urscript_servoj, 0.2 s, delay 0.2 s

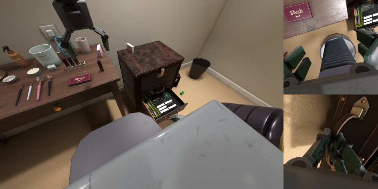R joints -46 17 19 100 52 -26 -125, 281 -487 291, 61 -1 -79, 79 -1 61, 14. L joints 122 17 -95 85 120 -97 69, 506 -34 957, 0 0 -100, 0 -100 0, 112. Torso joints 74. Camera 89 -38 1151, 54 -29 -79, -48 -88 0
servoj([-0.7999, 0.2902, 0.3387, 1.7473, 0.9159, -0.4546, -2.1778]) # right
rq_move(222) # right
servoj([2.1229, 0.2904, -1.6554, 1.4863, 2.0929, -1.6913, 1.2054]) # left
rq_move(0) # left
set_torso([0.074])

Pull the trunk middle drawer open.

servoj([-0.9292, 0.3327, 0.3176, 1.7720, 1.0409, -0.3547, -2.2433]) # right
rq_move(255) # right
